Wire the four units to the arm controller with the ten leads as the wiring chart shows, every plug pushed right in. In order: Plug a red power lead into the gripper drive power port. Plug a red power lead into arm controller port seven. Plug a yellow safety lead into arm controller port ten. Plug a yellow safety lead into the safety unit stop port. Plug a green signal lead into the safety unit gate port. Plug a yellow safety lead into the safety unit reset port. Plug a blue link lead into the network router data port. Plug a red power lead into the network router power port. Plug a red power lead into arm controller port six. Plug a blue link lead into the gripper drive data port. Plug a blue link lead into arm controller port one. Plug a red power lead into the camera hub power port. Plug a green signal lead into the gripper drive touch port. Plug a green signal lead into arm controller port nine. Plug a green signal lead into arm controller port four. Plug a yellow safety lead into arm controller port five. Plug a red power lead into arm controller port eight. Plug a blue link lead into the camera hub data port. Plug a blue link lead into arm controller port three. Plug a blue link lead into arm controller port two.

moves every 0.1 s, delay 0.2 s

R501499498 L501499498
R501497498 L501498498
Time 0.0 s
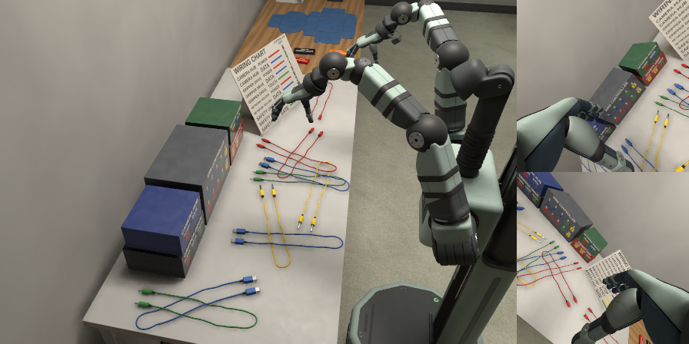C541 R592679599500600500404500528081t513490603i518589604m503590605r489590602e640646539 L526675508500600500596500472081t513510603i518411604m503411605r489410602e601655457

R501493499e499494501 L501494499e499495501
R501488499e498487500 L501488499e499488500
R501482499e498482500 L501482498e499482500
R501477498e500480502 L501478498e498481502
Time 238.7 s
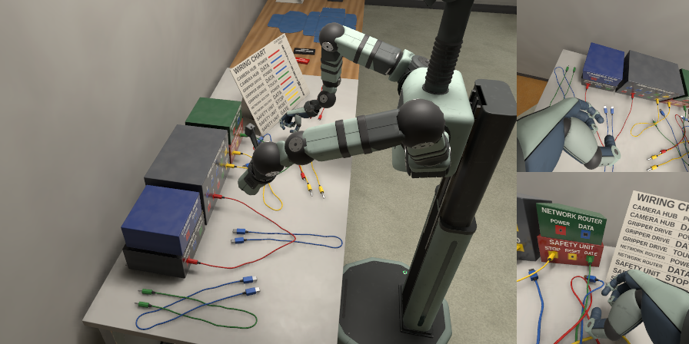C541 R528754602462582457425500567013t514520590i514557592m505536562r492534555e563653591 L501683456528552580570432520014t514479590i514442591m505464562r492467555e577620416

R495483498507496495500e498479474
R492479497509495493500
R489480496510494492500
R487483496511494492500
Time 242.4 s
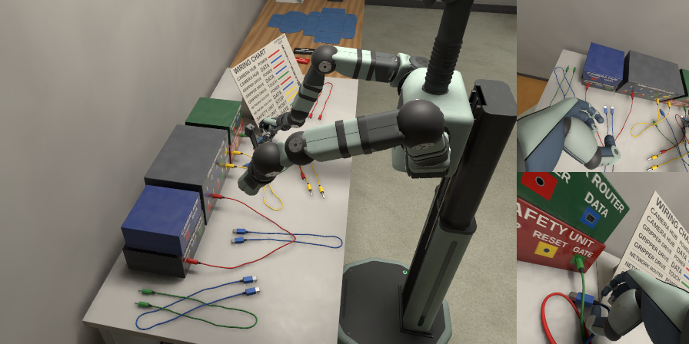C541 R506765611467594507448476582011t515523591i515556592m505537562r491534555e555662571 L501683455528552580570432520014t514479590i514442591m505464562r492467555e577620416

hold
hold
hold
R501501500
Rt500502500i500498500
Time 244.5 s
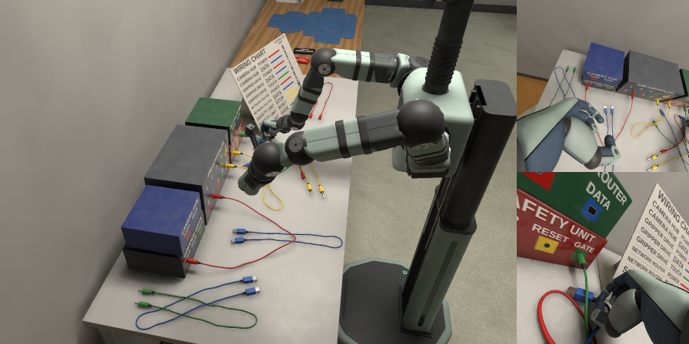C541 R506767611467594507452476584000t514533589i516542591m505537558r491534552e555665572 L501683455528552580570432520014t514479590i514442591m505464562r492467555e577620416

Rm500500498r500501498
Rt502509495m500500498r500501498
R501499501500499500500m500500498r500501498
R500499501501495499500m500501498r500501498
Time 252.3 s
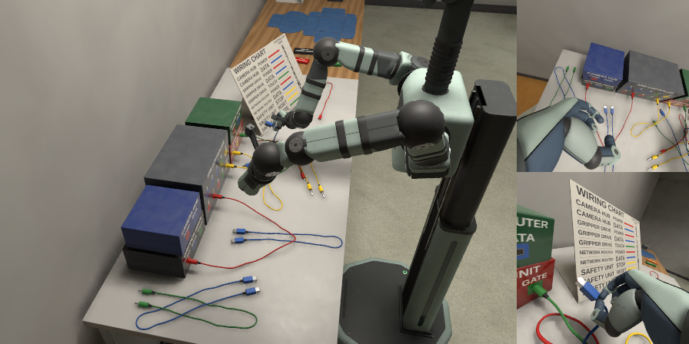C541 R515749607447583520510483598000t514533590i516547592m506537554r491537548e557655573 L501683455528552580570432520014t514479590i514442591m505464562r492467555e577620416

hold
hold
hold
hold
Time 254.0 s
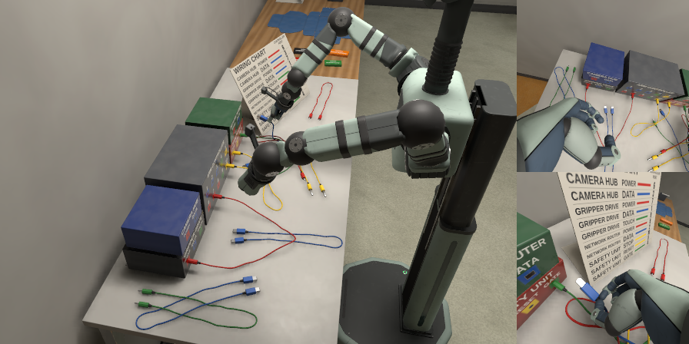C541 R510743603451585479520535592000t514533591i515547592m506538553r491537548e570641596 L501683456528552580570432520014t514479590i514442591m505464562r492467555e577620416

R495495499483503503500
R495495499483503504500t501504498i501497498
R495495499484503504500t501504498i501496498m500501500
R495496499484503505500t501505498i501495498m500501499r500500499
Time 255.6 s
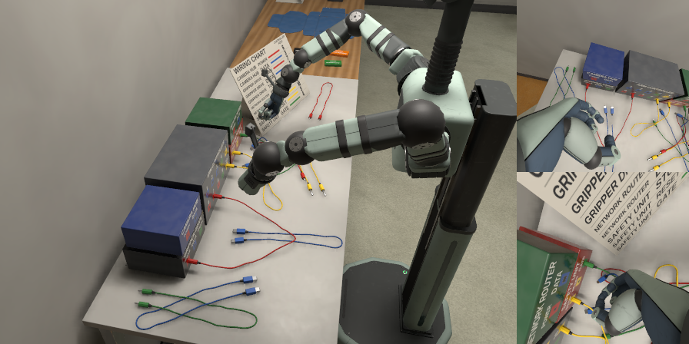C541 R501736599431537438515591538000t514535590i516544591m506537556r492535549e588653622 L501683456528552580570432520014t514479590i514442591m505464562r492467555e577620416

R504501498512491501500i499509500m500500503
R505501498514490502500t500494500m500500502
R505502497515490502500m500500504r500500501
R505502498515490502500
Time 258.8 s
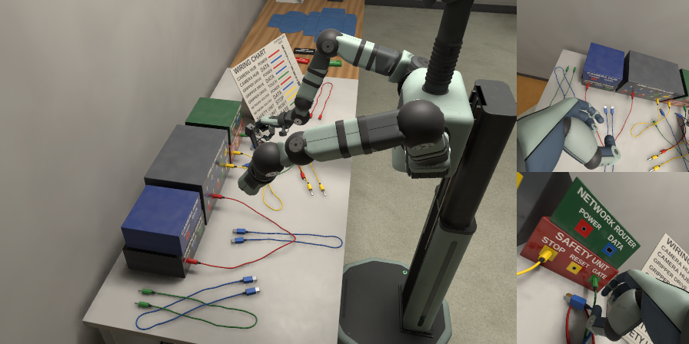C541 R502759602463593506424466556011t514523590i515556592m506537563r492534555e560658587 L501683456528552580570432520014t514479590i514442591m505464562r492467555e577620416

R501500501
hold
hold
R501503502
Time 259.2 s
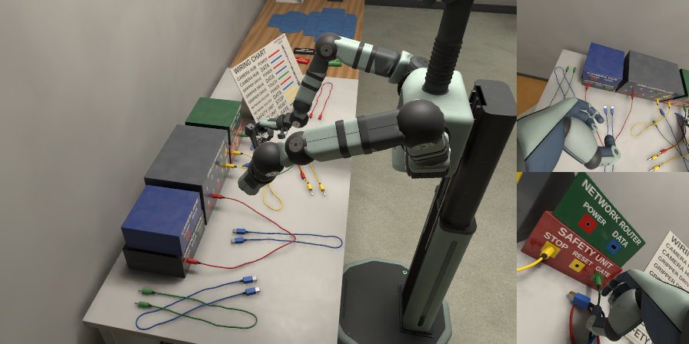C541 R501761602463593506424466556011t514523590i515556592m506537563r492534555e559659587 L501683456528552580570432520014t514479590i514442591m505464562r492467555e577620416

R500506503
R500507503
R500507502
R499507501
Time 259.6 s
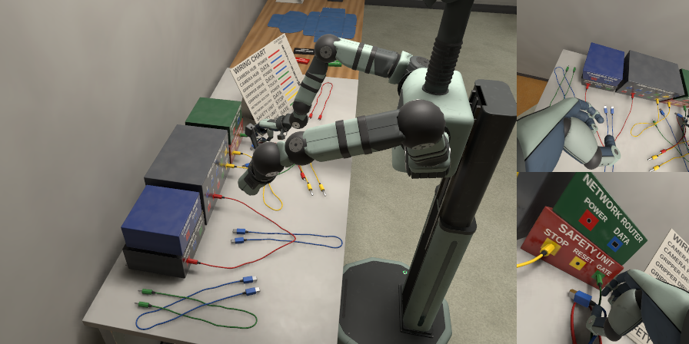C541 R501763603463593506424466556011t514523590i515556592m506537563r492534555e559660587 L501683456528552580570432520014t514479590i514442591m505464562r492467555e577620416

R499506501
R498505501
R499505501
hold
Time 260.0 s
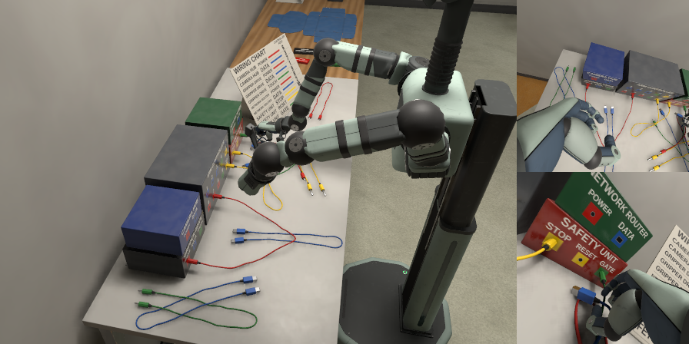C541 R500766603463593506424466556011t514523590i515556592m506537563r492534555e559664587 L501683456528552580570432520014t514479590i514442591m505464562r492467555e577620416

hold
hold
hold
R501501501
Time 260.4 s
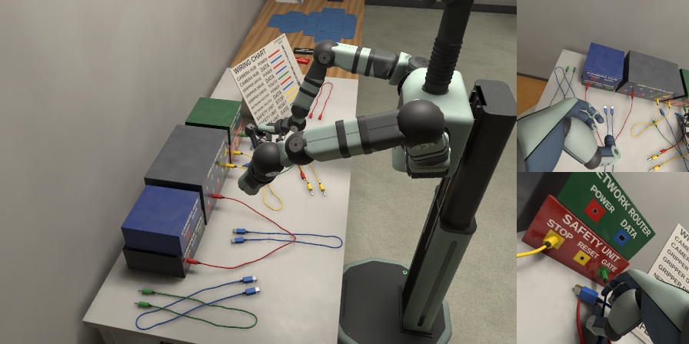C541 R500767603463593506424466556011t514523590i515556591m506537563r492534555e558665587 L501683456528552580570432520014t514479590i514442591m505464562r492467555e577620416

Rt500501500i500499500
R501501501t500505500i500495500
hold
Ri500495500
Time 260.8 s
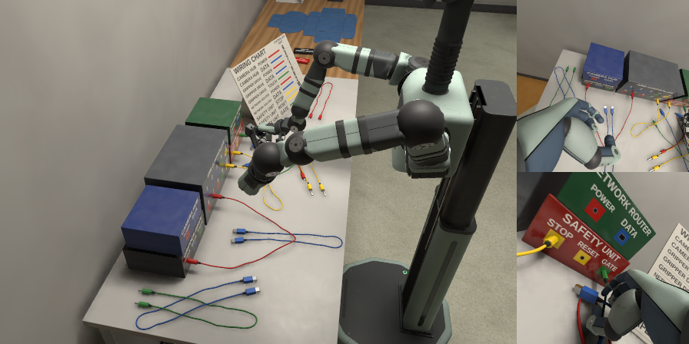C541 R500767604463593506424466556010t514524590i515555591m506537563r492534555e558665587 L501683456528552580570432520014t514479590i514442591m505464562r492467555e577620416

Ri501495500
Rt500501500i501495500
Rt500501500i501495500
Rt500503500i500494499
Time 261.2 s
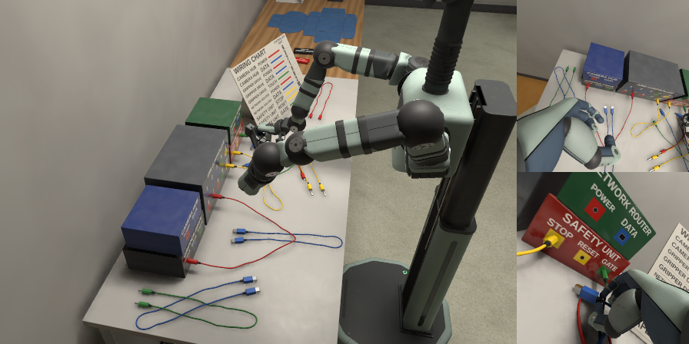C541 R500767604463593506424466556002t514528590i515549592m506537563r492534555e558666587 L501683456528552580570432520014t514479590i514442591m505464562r492467555e577620416

Rt500503500i500494499
Rt500504500i500499499
Rt500501499i500498499
Rt501504497i501495497m500500498r500500499
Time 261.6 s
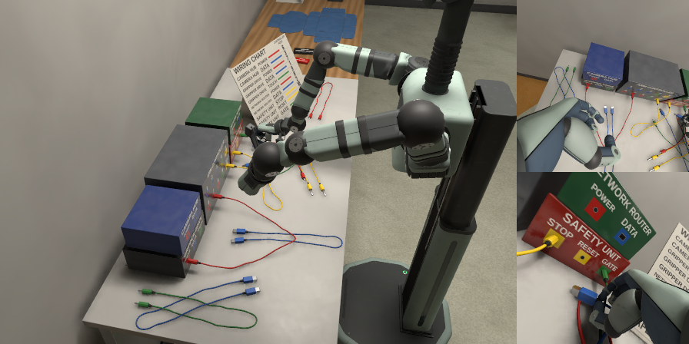C541 R500767604463593506424466556000t514530591i516546592m506537563r492534555e558666587 L501683456528552580570432520014t514479590i514442591m505464562r492467555e577620416

R501499500t501503498m500500497r500500498
R501498499498498502500r500500497
R503496497496497503500t500504498i501494497m500500497
R504494496493497505500t500505498r500500498
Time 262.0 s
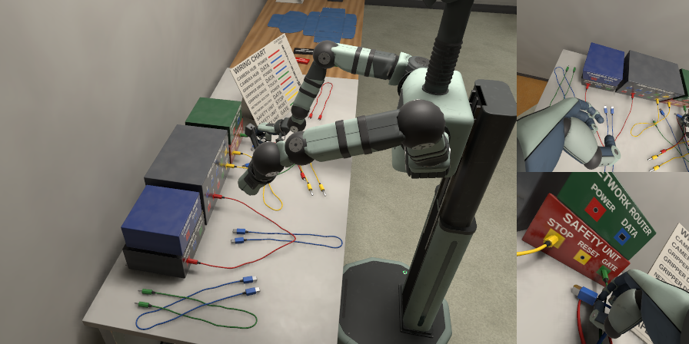C541 R500767603462592505424466556000t515530590i516545592m506537561r492534554e558666587 L501683456528552580570432520014t514479590i514442591m505464562r492467555e577620416

R504493495491496506500t500506497i501493496m500500497r500501498
R505493493490495506500
R506493490488494505500t501508496i502492495m500500498r500501498
R507494488487493504500m500500498r500500498
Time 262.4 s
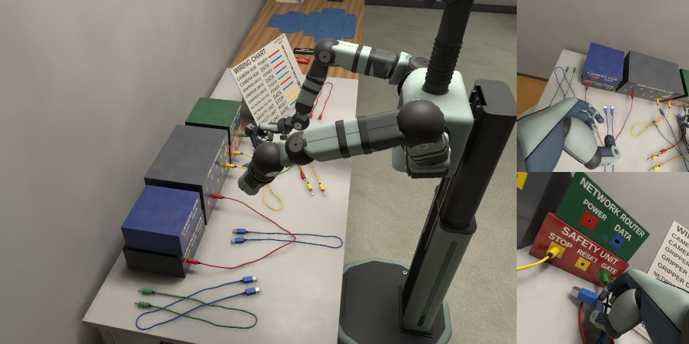C541 R501765601456589493424466555000t514530590i516545592m506537557r492534551e559664588 L501683456528552580570432520014t514479590i514442591m505464562r492467555e577620416

R506494487487492503500m500500498r500500498
R505495489489493503500i502491495m500500498r500501498
R504496493492495502500t501510495i502490494m500500498
R503498496495497501500t501507497i501493496r500501499
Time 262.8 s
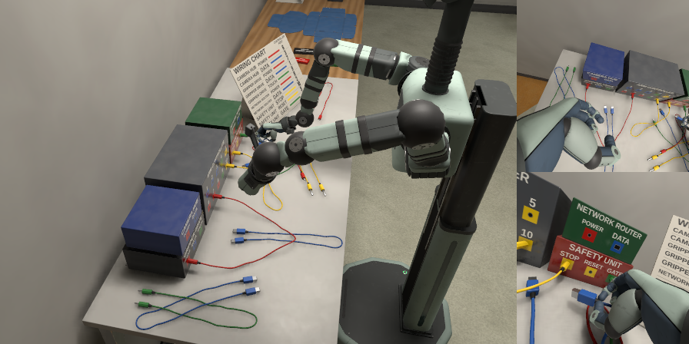C541 R503762595453584472420472553000t514530590i516545592m506537555r492535549e559663587 L501683456528552580570432520014t514479590i514442591m505464562r492467555e577620416

Rt501505498i501495497r500501499
hold
hold
R502499497
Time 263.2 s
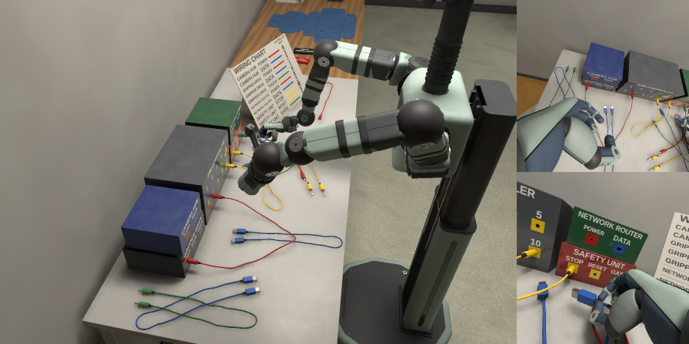C541 R503762593453581466418474551000t514530591i516545592m506537553r492536547e558665587 L501683456528552580570432520014t514479590i514442591m505464562r492467555e577620416

R502498494499499500500
R501498488498497499500
R501498484498496499500
R501497482498496499500
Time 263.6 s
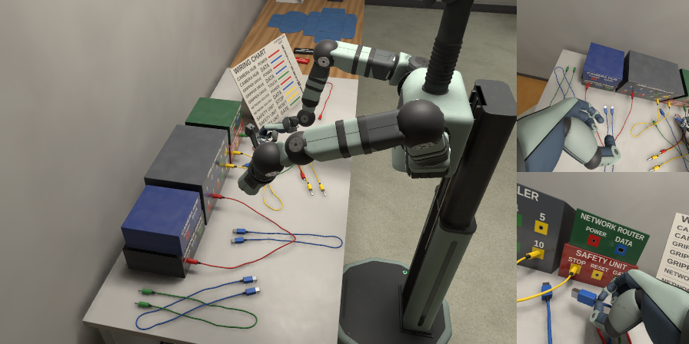C541 R504761591454581464417475550000t514530591i516545592m506537553r492537547e558665586 L501683456528552580570432520014t514479590i514442591m505464562r492467555e577620416

R502497480497496498500
R502497480497495498500
R502498480497495499500
R501497481497496499500
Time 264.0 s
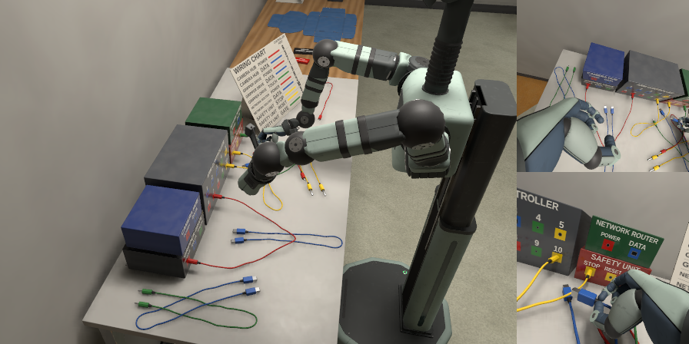C541 R504760582458581458414479546000t514530591i516544592m506537553r492537547e557663583 L501683456528552580570432520014t514479590i514442591m505464562r492467555e577620416

R501497481498496499500
R501497482498496499500
R501498483498497500500
R500498483499497500500
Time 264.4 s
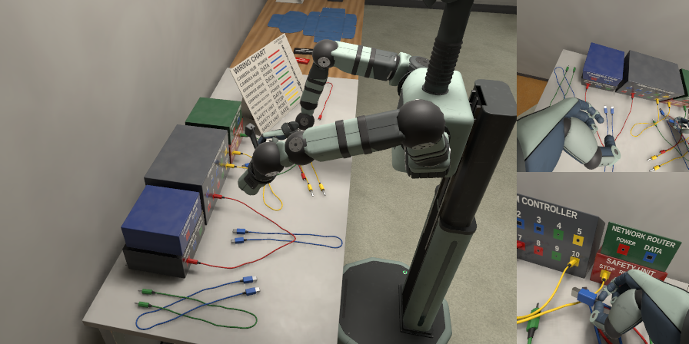C541 R504759573463580453410482541000t514530591i516544592m506537553r492537547e557662580 L501683456528552580570432520014t514479590i514442591m505464562r492467555e577620416

R500498484499497500500
R501497484
R501497484499498501500
R500497485499497501500
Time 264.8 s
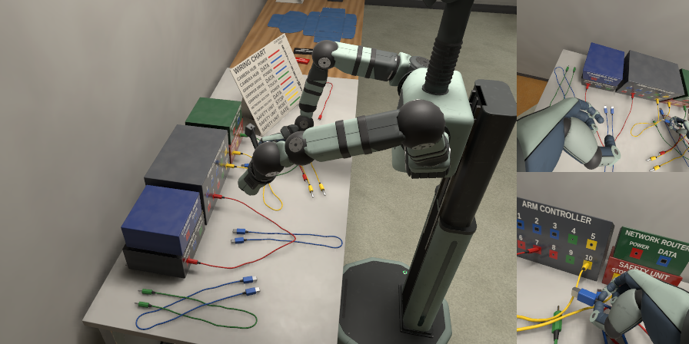C541 R504759565465579450409483537000t514530591i516544592m506537553r492537547e556661577 L501683456528552580570432520014t514479590i514442591m505464562r492467555e577620416

R500498485
R500497484500498500500
R500497484499497500500
R500497485
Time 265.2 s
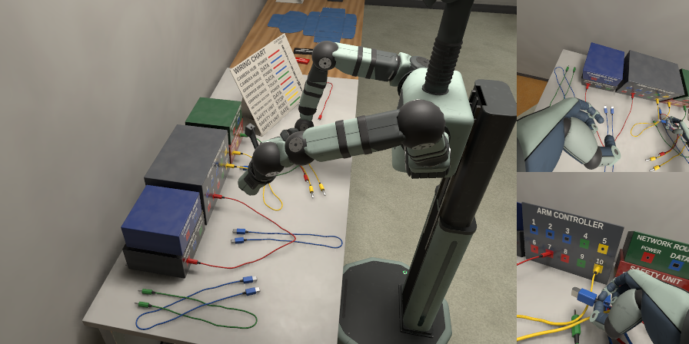C541 R504758558466578448408482534000t514530591i516544592m506537553r492537547e556660574 L501683456528552580570432520014t514479590i514442591m505464562r492467555e577620416

R501498486499498500500
R501498489
R501499493500499500500
hold
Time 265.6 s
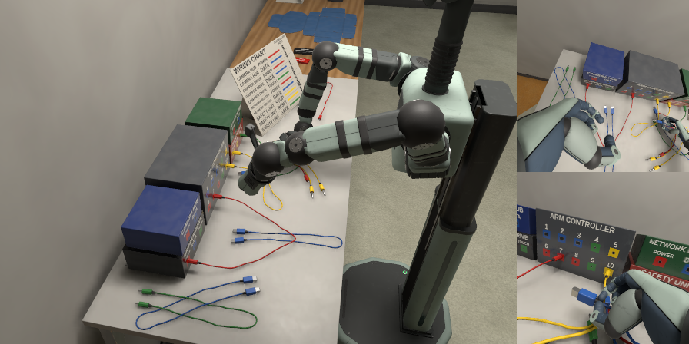C541 R503757551468578446406483531000t514530591i516544592m506537553r492537547e556659571 L501683455528552580570432520014t514479590i514442591m505464562r492467555e577620416

hold
hold
hold
R502498503499502499500
R504497505497504497500
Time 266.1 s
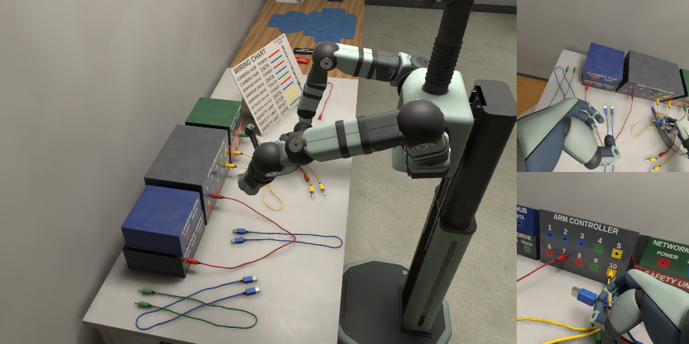C541 R503757550468578446406483531000t514530591i516544592m506537553r492537547e556659570 L501683456528552580570432520014t514479590i514442591m505464562r492467555e577620416

R506495509496508493500
R507494513495511491500
R508494515494512490500i501494497
R508494516493513489500i501495497r500499500
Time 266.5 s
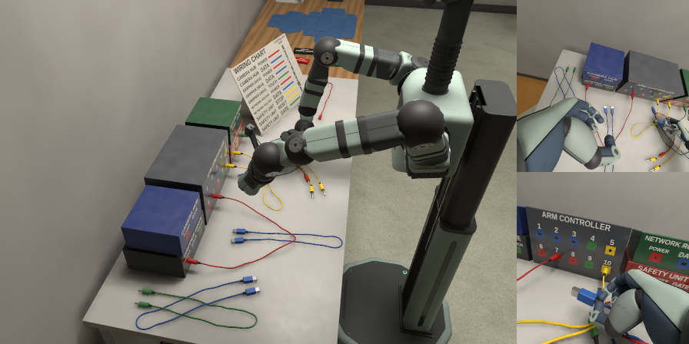C541 R505755553469578445409494542000t514530591i516544592m506537553r492537547e557654573 L501683455528552580570432520014t514479590i514442591m505464562r492467555e577620416

R507493516493513489500
R507493515494513489500e507483505
R508494515494512488500e506486502
R508494515493512489500
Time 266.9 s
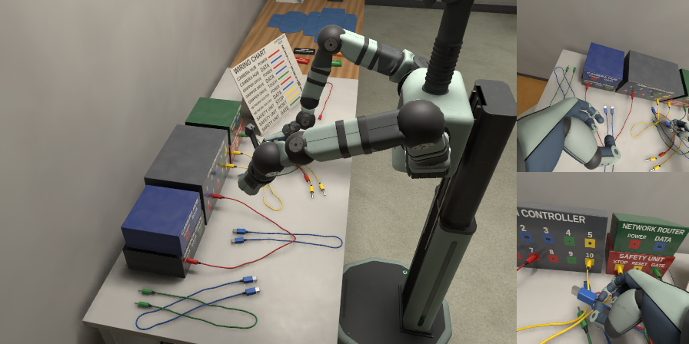C541 R508753559471577443419511557000t514530591i516544592m506537553r492536547e560649577 L501683456528552580570432520014t514479590i514442591m505464562r492467555e577620416

R507494516492513490500
R506494517491513490500
R505494517490512492500
R504494516489511493500
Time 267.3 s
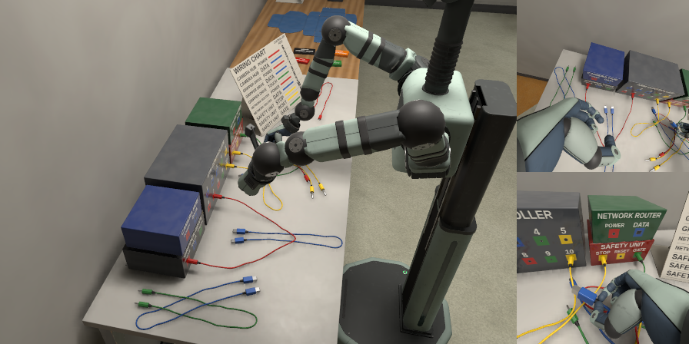C541 R511751566472575440435531569000t514530591i516544592m506537553r492536547e563642580 L501683455528552580570431520014t514479590i514442591m505464562r492467555e577620416

R503494517488512493500
R504494517488512494500
R504495517488512494500
R504495517488512494500
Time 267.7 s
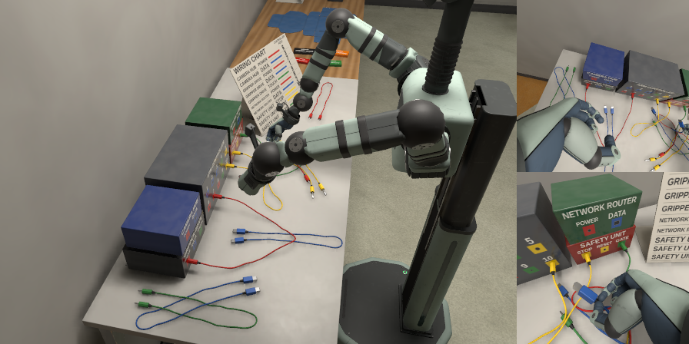C541 R512748573468567433453550573000t514530591i516544592m506537553r492536547e567640588 L501683456528552580570432520014t514479590i514442591m505464562r492467555e577620416

R504494516488511494500
R503494516488511494500
R503495516487512494500
R502495516487512495500
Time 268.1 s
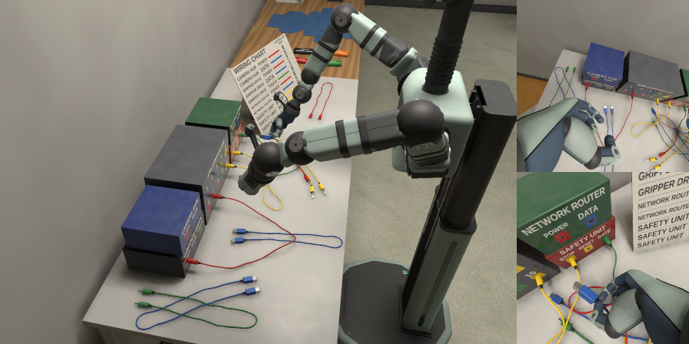C541 R513745579461557428472567569000t514530591i516544592m506537553r492536547e571639597 L501683456528552580570432520014t514479590i514442591m505464562r492467555e577620416

R499495516487511496500
R496496516487512497500
R494497515486512498500
R492497515486511500500
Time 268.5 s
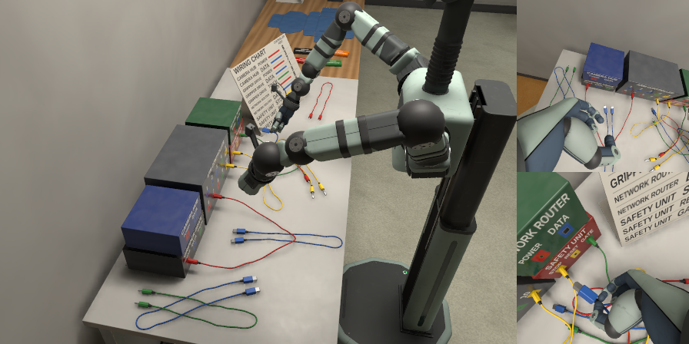C541 R512743586451546426489581557000t514530591i516544592m506537553r492536547e576641605 L501683456528552580570432520014t514479590i514442591m505464562r492467555e577620416

R491497515486511500500
R491497515486512500500
R491497514486512500500
R490498512488510500500
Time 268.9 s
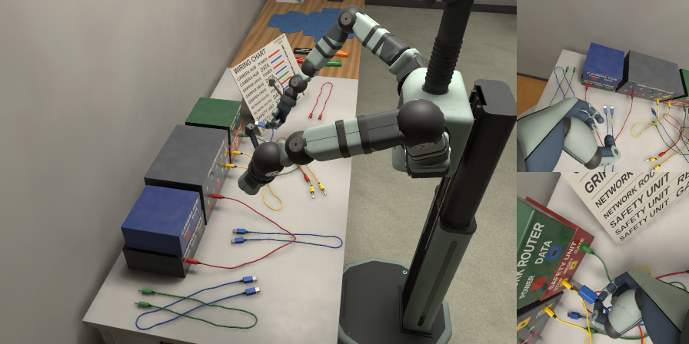C541 R507742594437528428500593537000t514530591i516544592m506537553r492536547e581648615 L501683456528552580570432520014t514479590i514442591m505464562r492467555e577620416

R488498509491508501500
R486498506493506501500
R486499504495505501500
R487500503496504501500
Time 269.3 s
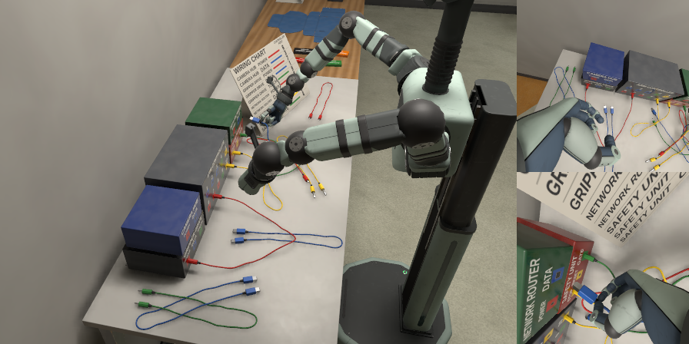C541 R502741598428518433503597523000t514530591i516544592m506537553r492536547e583653618 L501683456528552580570432520014t514479590i514442591m505464562r492467555e577620416

R490499502497503501500
R494499501
R497499501499501500500
R500499500
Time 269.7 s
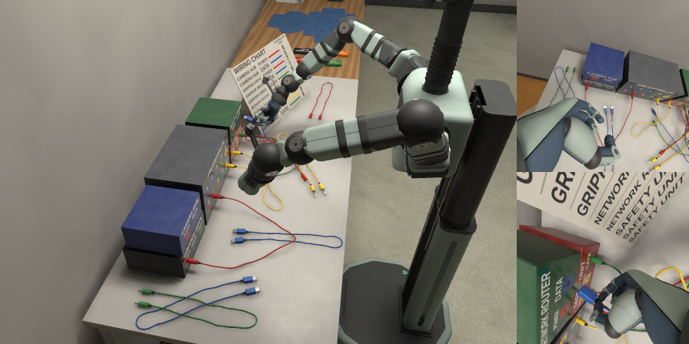C541 R496741599425514436503598518000t514530591i516544592m506537553r492536547e581658618 L501683456528552580570432520014t514479590i514442591m505464562r492467555e577620416

hold
hold
hold
hold
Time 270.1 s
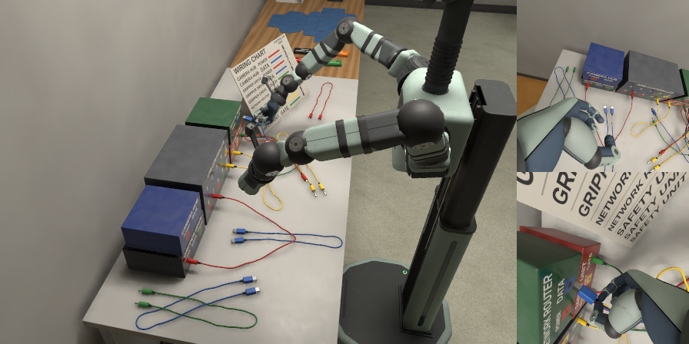C541 R496741599424514436504599517000t514530591i516544592m506537553r492536547e581658618 L501683456528552580570432520014t514479590i514442591m505464562r492467555e577620416

hold
R501500499497498501500
R500500499494497501500
R500501499492497501500
R500501499490496502500
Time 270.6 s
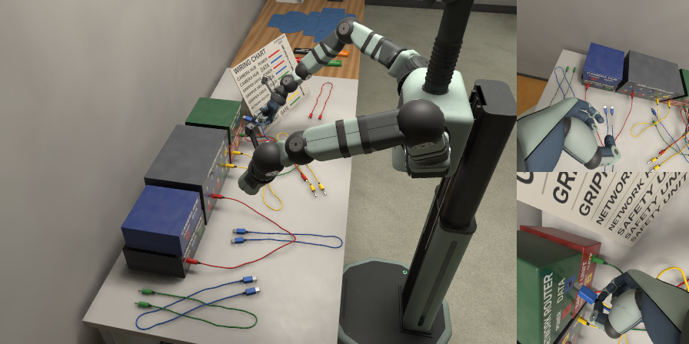C541 R495741599425512435503599515000t514530591i516544592m506537553r492536547e581659619 L501683456528552580570432520014t514479590i514442591m505464562r492467555e577620416

R500502498489495502500
R500502498489495502500
R500501498489495502500
R500501498489495502500
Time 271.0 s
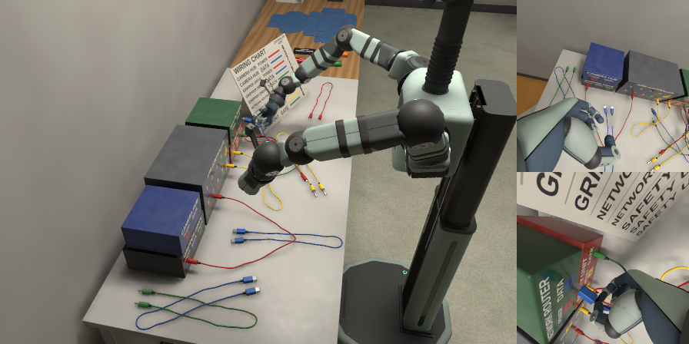C541 R495741598430499429500600499000t514530591i516544592m506537553r492536547e582670621 L501683456528552580570432520014t514479590i514442591m505464562r492467555e577620416

R500501498490496502500
R501501499493498502500
R501500499496499501500
hold
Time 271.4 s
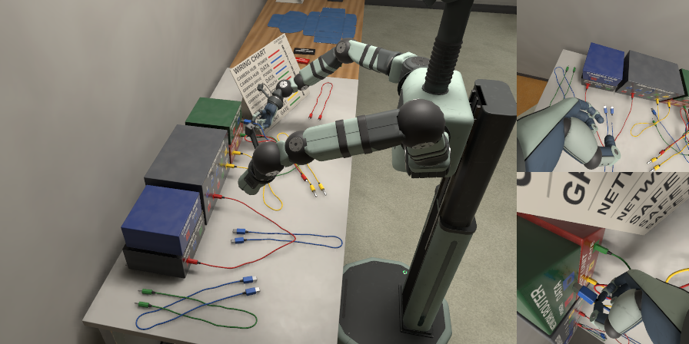C541 R494742597435487425498599485000t514530591i516544592m506537553r492536547e582680621 L501683456528552580570432520014t514479590i514442591m505464562r492467555e577620416

hold
hold
hold
R500499501499500501500
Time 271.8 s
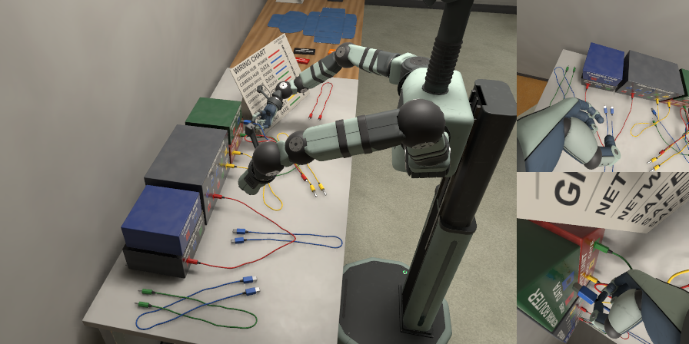C541 R494742597435484425498598481000t514530591i516544592m506537553r492536547e582683621 L501683456528552580570432520014t514479590i514442591m505464562r492467555e577620416

R498499503498500501500
R496499503498500500500
R496499502
R497499501
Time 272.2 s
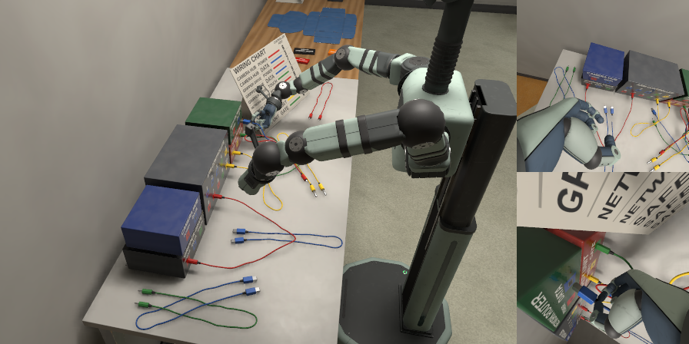C541 R493742598436482426497598479000t514530591i516544592m506537553r492536547e582685620 L501683456528552580570432520014t514479590i514442591m505464562r492467555e577620416

R497499500
hold
Rt501506497i501494497
Rt502507496i502493496
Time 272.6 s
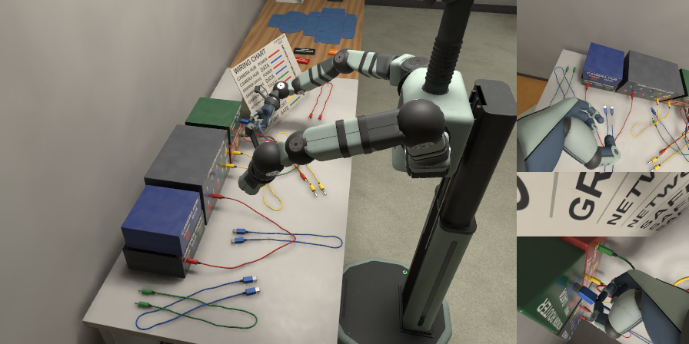C541 R492742598436482425497598479000t514530591i516544592m506537553r492536547e581687619 L501683456528552580570432520014t514479590i514442591m505464562r492467555e577620416

Rt502508496i502492496
R500498501t502510495i501490494r500501500
R499497503500501501500i499494496
R501499503500502500500t501508496i499494496
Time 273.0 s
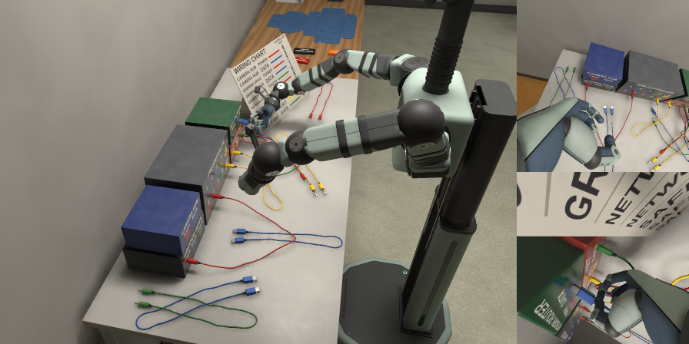C541 R492742598436482426498598479000t515533589i519540590m506537553r492536547e581688619 L501683456528552580570432520014t514479590i514442591m505464562r492467555e577620416

R503500503t502509496i501493495
hold
R502499500m500501499
Ri502492495
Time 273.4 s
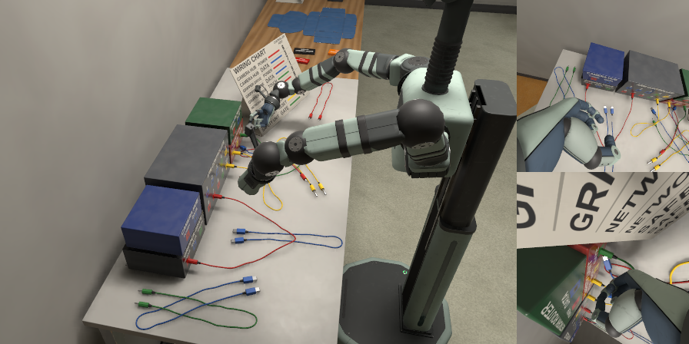C541 R492742600434482427497598479000t513533590i516541591m506537553r492537547e582687619 L501683456528552580570432520014t514479590i514442591m505464562r492467555e577620416

R502499499t502506497i501495497m500501498r500500499
R504499499t501501500i500499500
R506499499m500499501r500499501
R509499498t501501499i500499499m500499504r500499502
R510499498r500499503
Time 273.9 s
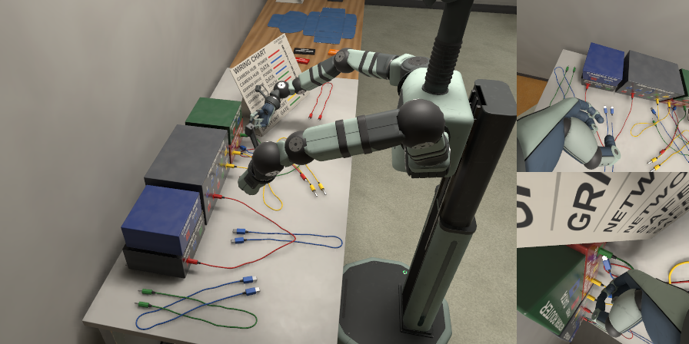C541 R492742600434482427497598479000t513533590i516541591m506539551r492537546e582687619 L501683456528552580570432520014t514479590i514442591m505464562r492467555e577620416

R510499498i501499499m500499503
R508499498r500499502
Rm500500502
R502499499i500499499
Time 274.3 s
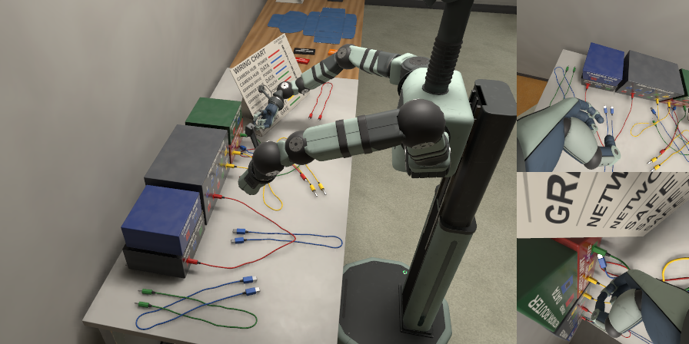C541 R496742599434482427497598479000t514533590i517542591m506537556r492535549e584683622 L501683456528552580570432520014t514479590i514442591m505464562r492467555e577620416

hold
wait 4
R501498499
hold
hold
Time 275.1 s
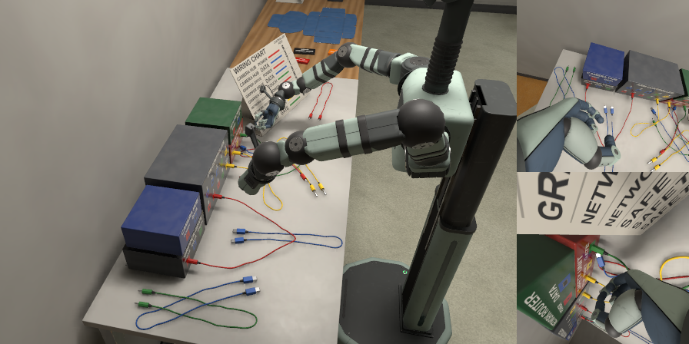C541 R497742599434482427497598479000t514533590i517542591m506537557r492535550e584683622 L501683456528552580570432520014t514479590i514442591m505464562r492467555e577620416

hold
R502499499503500500500t501500500i500500499r500500501
R503499498506500499500t501496501i499506501m499499503r500500503
R504499496510500498500t500491501i498512501m499500504r500499504
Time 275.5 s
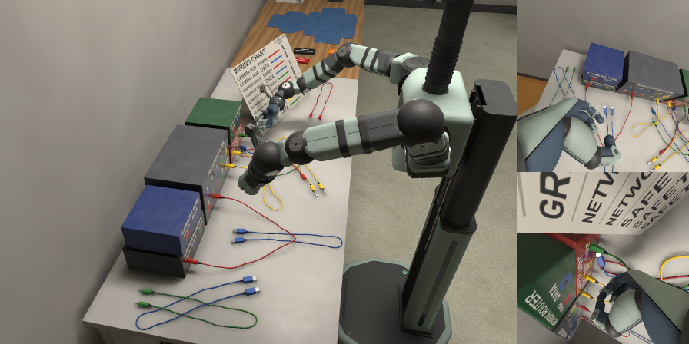C541 R497742599434483427497598479000t514533590i517542591m506537557r492535550e584683622 L501683456528552580570432520014t514479590i514442591m505464562r492467555e577620416

R505499495514500498500t500491501i498512501m500500504r500499504
R506499495516500498500t500494500m500500502
R507500495517500498500m500500501
R507500495518500497500m500500501
